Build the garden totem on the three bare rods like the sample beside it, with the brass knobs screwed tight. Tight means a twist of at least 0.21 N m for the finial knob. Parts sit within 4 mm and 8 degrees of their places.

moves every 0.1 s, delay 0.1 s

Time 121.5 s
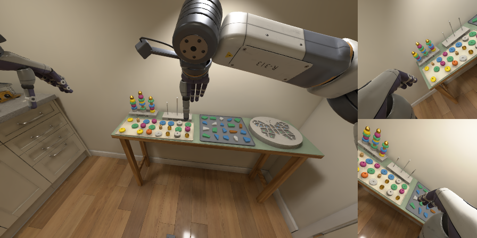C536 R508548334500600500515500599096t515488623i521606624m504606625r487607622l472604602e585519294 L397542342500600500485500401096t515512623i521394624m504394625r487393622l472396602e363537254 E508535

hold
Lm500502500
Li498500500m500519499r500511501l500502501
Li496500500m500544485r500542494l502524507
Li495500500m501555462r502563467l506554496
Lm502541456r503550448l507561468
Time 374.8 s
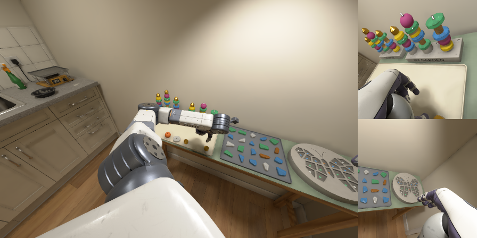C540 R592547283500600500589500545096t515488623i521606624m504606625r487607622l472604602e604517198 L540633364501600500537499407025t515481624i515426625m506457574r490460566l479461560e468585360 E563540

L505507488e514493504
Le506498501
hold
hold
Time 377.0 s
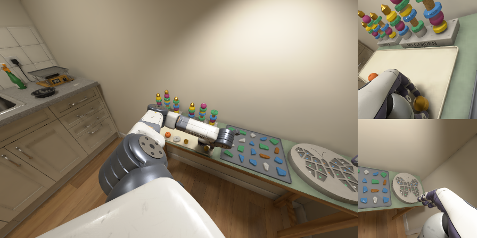C540 R592547283500600500589500545096t515488623i521606624m504606625r487607622l472604602e604517198 L542647358501600500543500410017t515476624i515432626m507457574r490460566l479461560e475587360 E563540

Lt500497500i501506500
Lt500499500i501503499
Lt501493499i501507498m500500499r500500498l500499498
Lt501488497i501511496m500500497r500500497l501500497
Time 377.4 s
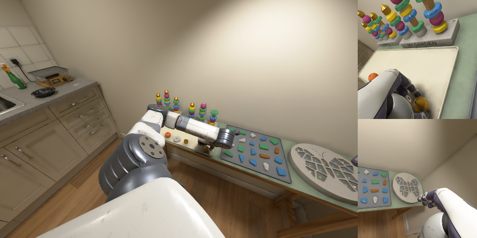C540 R592547283500600500589500545096t515488623i521606624m504606625r487607622l472604602e604517198 L542646358501600500543500410015t515476624i516435626m507457574r490460566l479461560e475587360 E563540

L500497500t501487497i501512497l501499497
L500490500t501486497i502513497m500500497r500500497l501499497
L502480506m500500497r500500497
L506471516i502513496m500500497r500500497l500500498
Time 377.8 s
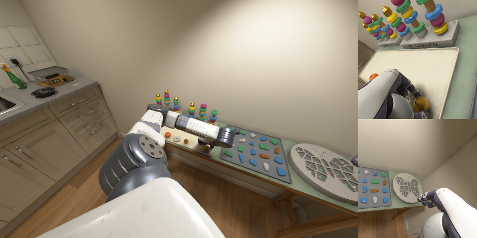C540 R592547283500600500589500545096t515488623i521606624m504606625r487607622l472604602e604517197 L542644358501600500543500410013t515474624i515436626m507457570r490460562l479460556e475586360 E563540

L509465526m500500497r500500497l500500498
L512464535e504482506
L513466539m500500497r500499497l500499498e505482506
L514466540
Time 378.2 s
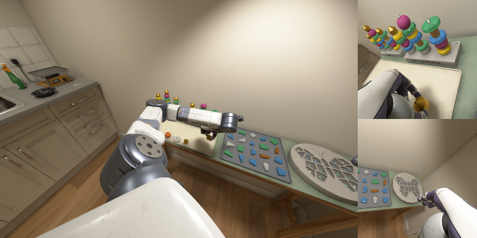C540 R592547283500600500589500545096t515488623i521606624m504606625r487607622l472604602e604517198 L547631369500600500543499410013t515474624i515436625m507457567r490460559l479460553e476581362 E563540

L514466540m500500497l500499498
L514466540m500499498r499499499
L514466540
L514466540
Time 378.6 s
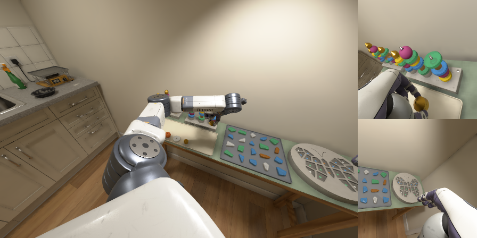C540 R592546283500600500589500545096t515488623i521606624m504606625r487607622l472604602e604517198 L552617386500600499543499410013t515474624i515436625m507456564r490459557l478459551e480576363 E563540

L514471541m500499499r500498499
L515480543
L514489539
L510496528
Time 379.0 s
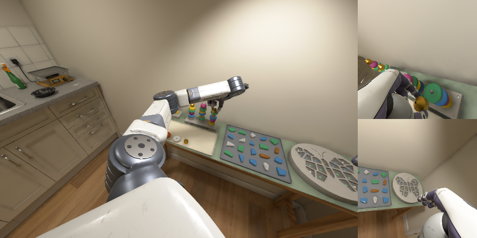C540 R592546283500600500589500545096t515488623i521606624m504606625r487607622l472604602e604517198 L558607402500600499543499410014t515474624i515436625m507455563r490457556l478459551e487572364 E563540

L506500516
L502501507
hold
hold
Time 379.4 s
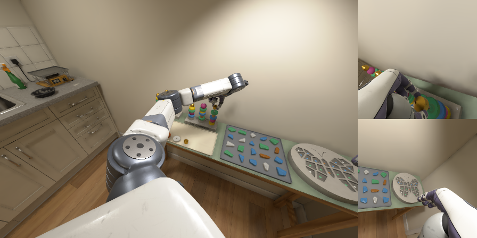C540 R592546283500600500589500545096t515488623i521606624m504606625r487607622l472604602e604517197 L560606408500600499543499410014t515474624i515436625m507455562r490457556l478459551e492571363 E563540

hold
L501502499
L501505499
L501507499
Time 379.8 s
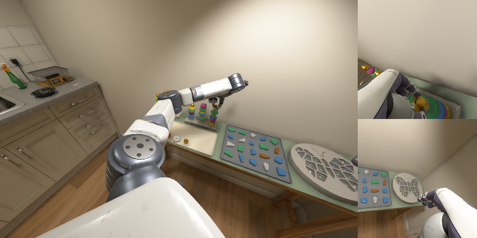C540 R592546283500600500589500545096t515488623i521606624m504606625r487607622l472604602e604517197 L561607408501600500543500410014t515474624i515436625m507455562r490457556l478459551e492571363 E563540

L500507499
L500506499
L500505500
L500504500
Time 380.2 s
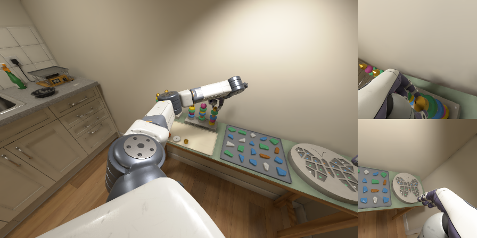C540 R592546283500600500589500545096t515488623i521606624m504606625r487607622l472604602e604517197 L561610408501600500543500410014t515474624i515436625m507455562r490457556l478459551e492572363 E563540

L500504500
hold
hold
Lt500493498i501507498m500500501r500500501l500500501
Lt500504500i500496500m500500502r500501502l500501502
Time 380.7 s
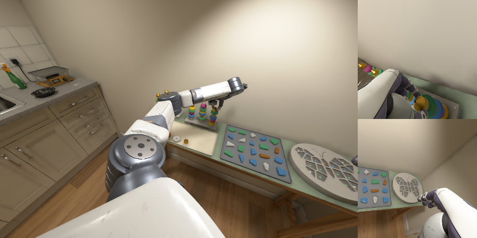C540 R592546283500600500589500545096t515488623i521606624m504606625r487607622l472604602e604517198 L561611408501600500543499410013t515474624i515435626m507455562r490457556l478459551e491573363 E563540

Lt500505500i500496500m500500503r500501502
Lr500501502l501501502
Lm500500502r500500502
Lm500500502l501500502
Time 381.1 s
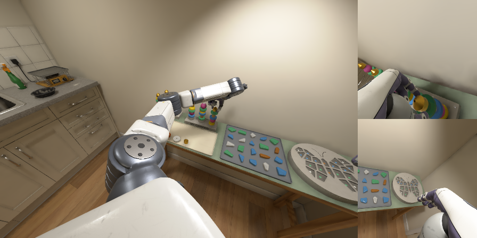C540 R592546283500600500589500545096t515488623i521606624m504606625r487607622l472604602e604517197 L561611408501600500543499410020t515478624i515431626m507455566r490458559l479460554e491573363 E563540

Lt500499500i500501500r500500501
Lt501494499i501506499m500500502r500500501
Lt501486498i502513498l500500501
Lt501483497i502517496r500500501
Lt497485497i502516496
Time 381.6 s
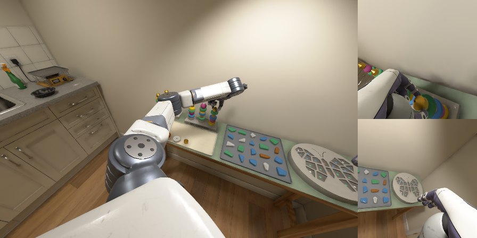C540 R592546283500600500589500545096t515488623i521606624m504606625r487607622l472604602e604517197 L561611408501600500543500410014t516474624i516435625m507455568r490458560l479460555e491573363 E563540

hold
Lt497485496i504516495m500500501
Lt497484496i505516495
Lt497483497i505517495
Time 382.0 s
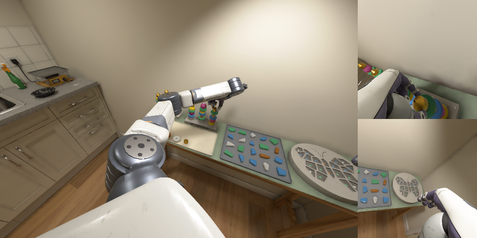C540 R592546283500600500589500545096t515488623i521606624m504606625r487607622l472604602e603517197 L561611408501600500543500410013t512473624i518435626m507455569r490458561l479460556e491573363 E563540

Lt498482497i503517495r500500501
Lt499482497i501518495
Lt501482497i499518495l500500501
Lt503482497
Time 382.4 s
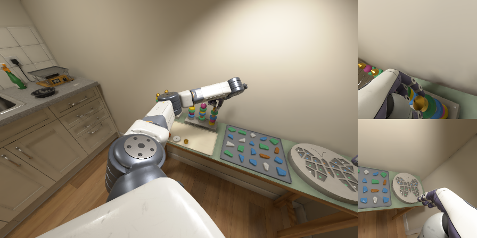C540 R592546283500600500589500545096t515488623i521606624m504606625r487607622l472604602e603517198 L561611408501600500543500410008t504470624i526439626m507455569r490458562l479460556e491573363 E563540

Lt496498500i503502500
Lt495501500i504499500
Lt496502500i504498499
Lt501505500i499496499
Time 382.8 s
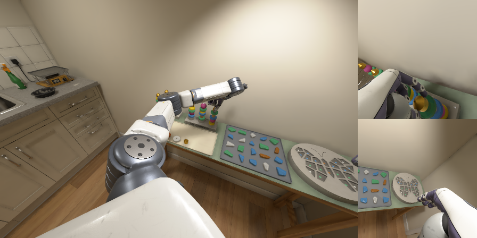C540 R592546283500600500589500545096t515488623i521606624m504606625r487607622l472604602e604517198 L561611408501600500543500410006t498468624i531440626m507455569r490458562l478460556e492573363 E563540

Lt508508500i492493500
Lt514508500i486492500
Lt514506500i486495500
Lt510499499i492502499
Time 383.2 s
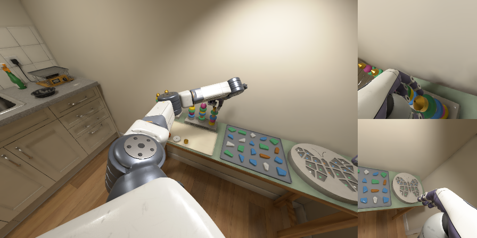C540 R592546283500600500589500545096t515488623i521606624m504606625r487607622l472604602e604517198 L561611408501600500543500410018t508476624i521432626m507455569r490458562l478460556e491573363 E563540

Lt505490498i498510498
Lt502484497i501516497
Lt498485497i502516496
hold
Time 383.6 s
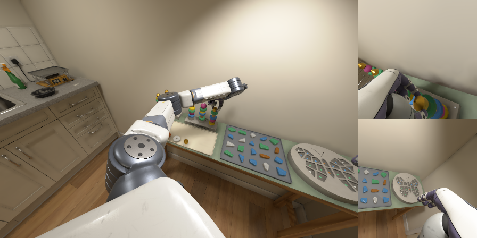C540 R592546283500600500589500545096t515488623i521606624m504606625r487607622l472604602e604517198 L561611408501600500543500410013t515473624i516435625m507455569r490458562l478460556e491573363 E563540

Lt497485496i503516495
Lt498484496i504516495
Lt497483496i504517495
Lt498482497i504517495
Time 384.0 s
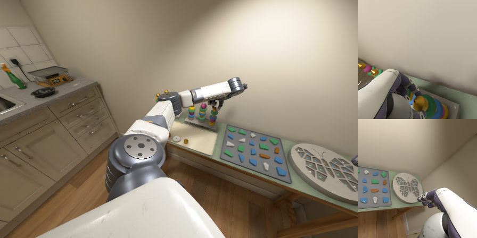C540 R592546283500600500589500545096t515488623i521606624m504606625r487607622l472604602e603517197 L561611408501600500543500410012t510473624i519436626m507455569r490458562l478460556e491573363 E563540

Lt499482497i502517495
Lt501481497i501517495
Li498517495
Lt497497500i503503500
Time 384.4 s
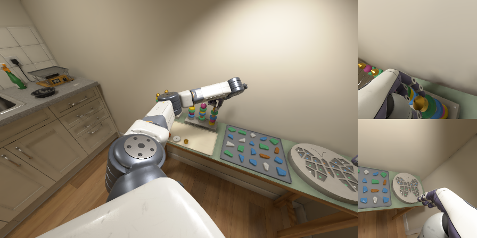C540 R592546283500600500589500545096t515488623i521606624m504606625r487607622l472604602e603517198 L561611408501600500543500410006t503468624i528440626m507455569r490458562l478460556e491573363 E563540

Lt496501500i503500500
Lt495502500i504499500
Lt498504500i501497500
Lt505507500i495494500
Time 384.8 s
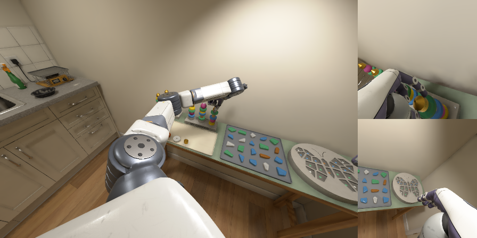C540 R592546283500600500589500545096t515488623i521606624m504606625r487607622l472604602e604517197 L561611408501600500543500410007t497469624i532440626m507455569r490458562l478460556e491573363 E563540

Lt512508500i488492500
Lt515507500i485494500
Lt512502500i489499500
Lt507494499i495507498
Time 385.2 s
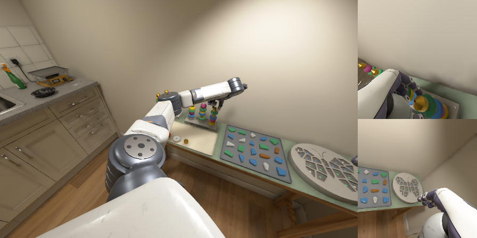C540 R592546283500600500589500545096t515488623i521606624m504606625r487607622l472604602e604517198 L561611408501600500543500410019t511477624i518431626m507455569r490458562l478460556e491573363 E563540

Lt503486498i500514497
Lt502483497i502517496
Lt498485497
Li503516495
Lt497484496i504516495
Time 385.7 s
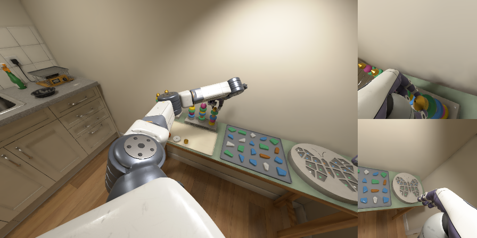C540 R592546283500600500589500545096t515488623i521606624m504606625r487607622l472604602e604517198 L561611408501600500543500410013t514473624i515435626m507455569r490458562l478460556e491573363 E563540

Lt497483496i505517495
Lt497482496i504517495
Lt499482497i503518495
Lt500482497i501518495
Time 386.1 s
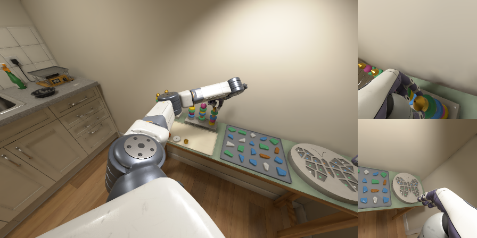C540 R592546283500600500589500545096t515488623i521606624m504606625r487607622l472604602e604517198 L561611408501600500543500410011t508472624i522436626m507455569r490458562l478460556e491573363 E563540

Lt502482498i499518495
hold
Lt497499500i503502499
Lt496502500i505499499
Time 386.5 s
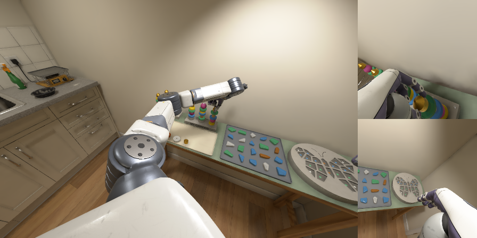C540 R592546283500600500589500545096t515488623i521606624m504606625r487607622l472604602e604517198 L561611408501600500543500410004t501467624i528440626m507455569r490458562l478460556e491573363 E563540

Lt497503500i504498500
Lt502506500i498495500
Lt509508500i490492500
Lt515508500i485493500
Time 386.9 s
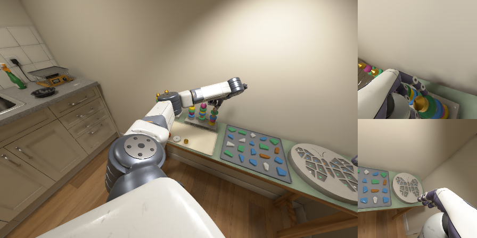C540 R592546283500600500589500545096t515488623i521606624m504606625r487607622l472604602e604517197 L561611408501600500543500410009t498470624i532438626m507455569r490458562l478460556e492573363 E563540

Lt514505500i487496500
Lt509498499i493503499
Lt504489498i498512498
Lt502483496i501517496
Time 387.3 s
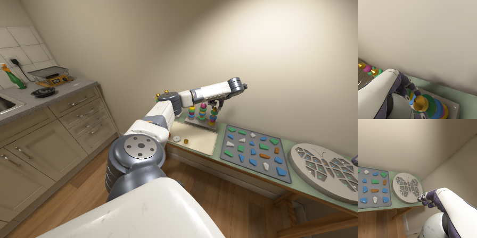C540 R592546283500600500589500545096t515488623i521606624m504606625r487607622l472604602e604517198 L561611408501600500543500410018t514477624i516432626m507455569r490458562l478460556e491573363 E563540

Lt498485497i502516496
hold
Lt497485496i503516495
Lt497484496i504516495
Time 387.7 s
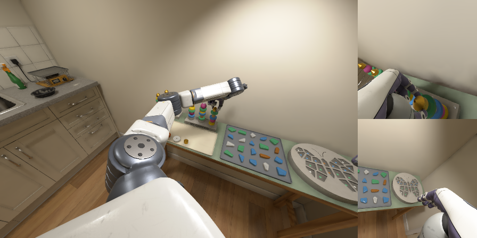C540 R592546283500600500589500545096t515488623i521606624m504606625r487607622l472604602e603517197 L561611408501600500543500410013t514473624i516435626m507455569r490458562l478460556e491573363 E563540

Lt497483496i505517495
Lt497482497i504517495
Lt498481497i502518495
Lt500481497i501518495
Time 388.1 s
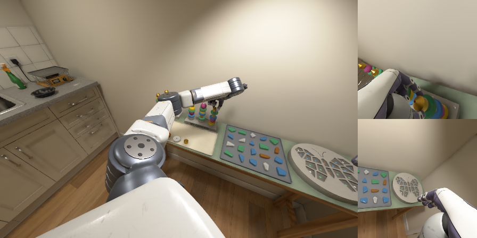C540 R592546283500600500589500545096t515488623i521606624m504606625r487607622l472604602e604517198 L561611408501600500543500410011t508472624i522436626m507455569r490458562l478460556e491573363 E563540

L500501500i499518495
Lt496497500i503504500
Lt495501500i503500500
Lt496502500i504498499
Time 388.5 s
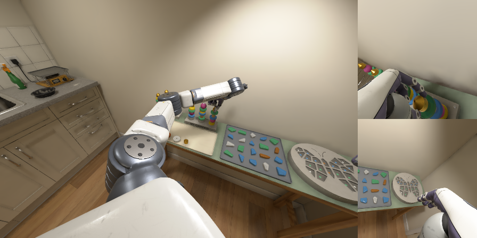C540 R592546283500600500589500545096t515488623i521606624m504606625r487607622l472604602e603517198 L561611408501600500543500410005t501468624i529441626m507455569r490458562l478460556e492573363 E563540

Lt500504500i500496499
Lt507507500i494493500
Lt513508500i487492500
Lt515507500i485494500
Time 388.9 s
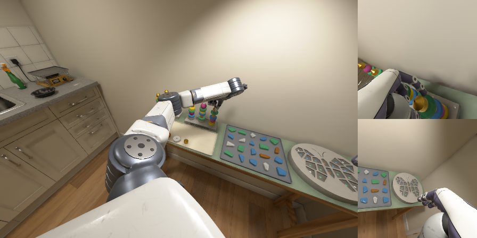C540 R592546283500600500589500545096t515488623i521606624m504606625r487607622l472604602e604517197 L561611408500600500543500410011t500472624i530436625m507455569r490458562l478460556e492573363 E563540

Lt511501499i490500499
Lt506492499i496509499
Lt503485497i501516497
Lt501484497i502516497
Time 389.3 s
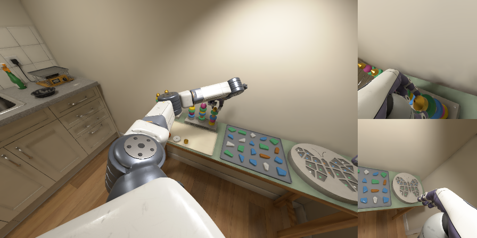C540 R592546283500600500589500545096t515488623i521606624m504606625r487607622l472604602e604517198 L561611408501600500543500410016t515475624i515434625m507455569r490458562l478460556e492573363 E563540

Lt498485497i503516496
Lt497485496
Lt497485496i504516495
Lt497484496
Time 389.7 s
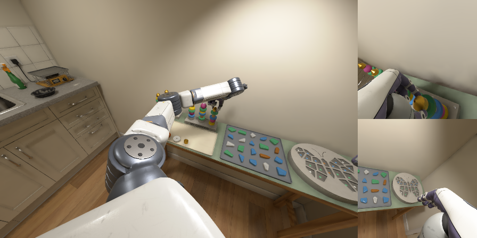C540 R592546283500600500589500545096t515488623i521606624m504606625r487607622l472604602e604517198 L561611408501600500543500410013t513473624i517435626m507455569r490458562l478460556e492573363 E563540

Lt498483497i504517495
Lt498482497i503517495
Lt500481497i502518495
Lt502481497
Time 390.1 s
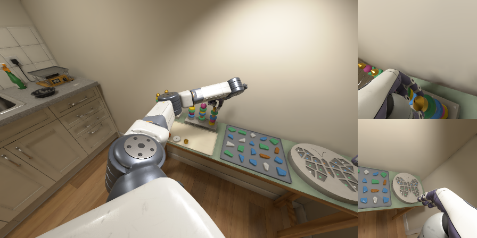C540 R592546283500600500589500545096t515488623i521606624m504606625r487607622l472604602e604517198 L561611408501600500543500410010t506471624i524438626m507455569r490458562l478460556e492573363 E563540

Li497517495
Lt496500500i503501500
Lt495503500i504498500
Lt497504500i501496499
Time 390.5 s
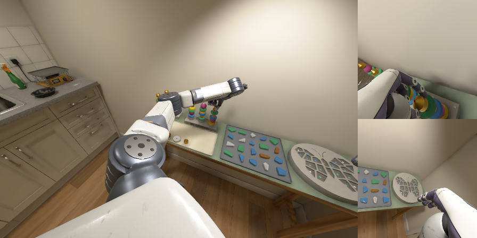C540 R592546283500600500589500545096t515488623i521606624m504606625r487607622l472604602e604517198 L561611408501600500543500410003t500467624i530442626m507455569r490458562l478460556e492573363 E563540

Lt503507500i496494500
Lt511508500i490492500
Lt516508500i486493500
Lt513503500i488497500
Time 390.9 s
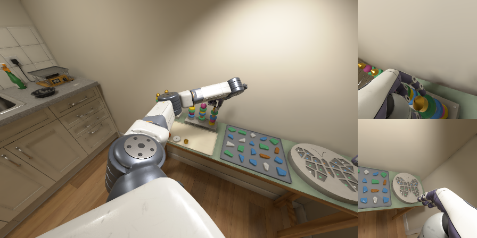C540 R592546283500600500589500545096t515488623i521606624m504606625r487607622l472604602e604517198 L561611408501600500543500410014t502474624i527435626m507455569r490458562l478460556e492573363 E563540

Lt507496499i493505499
Lt503487498i499513498
Lt502483497i502517496
Lt498485497i502516496
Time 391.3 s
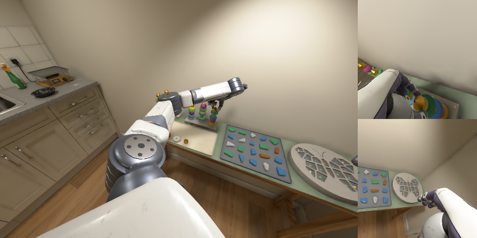C540 R592546283500600500589500545096t515488623i521606624m504606625r487607622l472604602e604517197 L561611408501600500543500410014t515474624i515434625m507455569r490458562l478460556e492573363 E563540

Li503516495
Lt497485496i504516495
Lt497484496
Lt498483496i504517495
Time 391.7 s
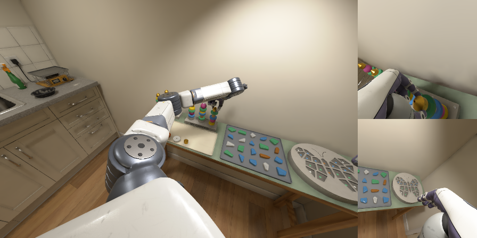C540 R592546283500600500589500545096t515488623i521606624m504606625r487607622l472604602e603517197 L561611408501600500543500410013t512473624i517436626m507455569r490458562l478460556e492573363 E563540

Lt498482497i503517495
Lt499482497i502518495
Lt502482497
Lt504482497i498517495
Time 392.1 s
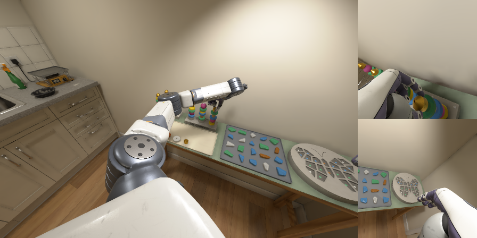C540 R592546283500600500589500545096t515488623i521606624m504606625r487607622l472604602e604517198 L561611408501600500543500410008t504470624i525438626m507455569r490458562l478460556e492573363 E563540

Lt496498500i503502500
Lt495501500i505499500
Lt496503500
Lt501505500i499496499
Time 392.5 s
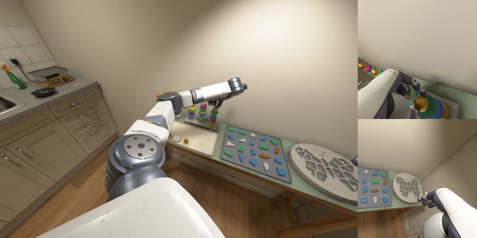C540 R592546283500600500589500545096t515488623i521606624m504606625r487607622l472604602e604517198 L561611408501600500543500410005t499468624i531440626m507455569r490458562l478460556e492573363 E563540

Lt508508500i492493500
Lt514508500i486492500
Lt515506500i486494500
Lt509499499i491501499
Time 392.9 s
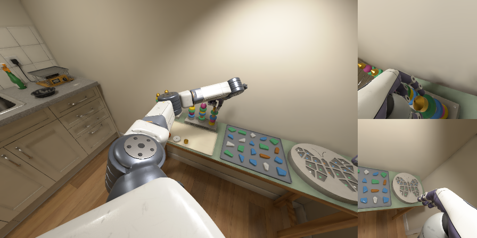C540 R592546283500600500589500545096t515488623i521606624m504606625r487607622l472604602e604517198 L561611408501600500543500410016t506475624i524433626m507455569r490458562l478460556e492573363 E563540

Lt505490498i497510498
Lt502484497i501516497
Lt498485497i502517496
Li503516496
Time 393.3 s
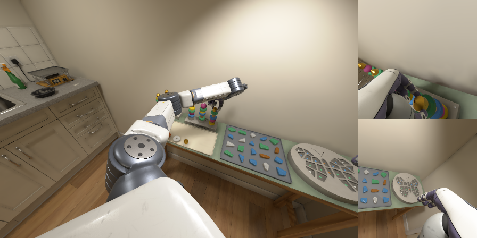C540 R592546283500600500589500545096t515488623i521606624m504606625r487607622l472604602e604517198 L561611408501600500543500410014t515474624i515435625m507455569r490458562l478460556e492573363 E563540

Lt497485496
Lt497484496i504516495
Lt498483497i504517495
Lt498482497i504517495
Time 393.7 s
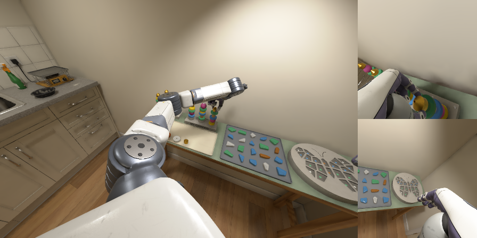C540 R592546283500600500589500545096t515488623i521606624m504606625r487607622l472604602e603517197 L561611408501600500543500410013t511473624i517435626m507455569r490458562l478460556e492573363 E563540

Lt499482497i503518495
Lt501481497i501518495
hold
Lt497498500i503503499
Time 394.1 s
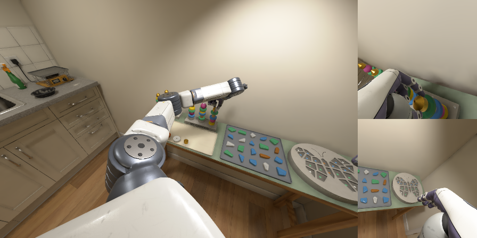C540 R592546283500600500589500545096t515488623i521606624m504606625r487607622l472604602e604517198 L561611408501600500543500410007t503469624i526439626m507455569r490458562l478460556e492573363 E563540

Lt496500500i504501499
Lt495502500i505499499
Lt498503500i501497500
Lt505507500i495494500
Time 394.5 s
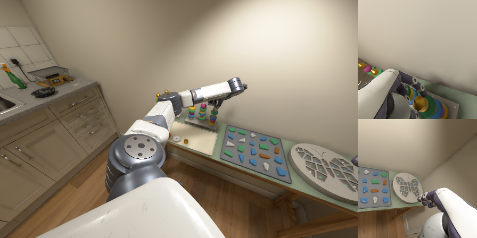C540 R592546283500600500589500545096t515488623i521606624m504606625r487607622l472604602e604517197 L561611408500600500543500410006t498469624i531440625m507455569r490458562l478460556e492573363 E563540

Lt512508500i488492500
Lt516507500i486494500
Lt512502500i489499500
Lt507494499i495507499
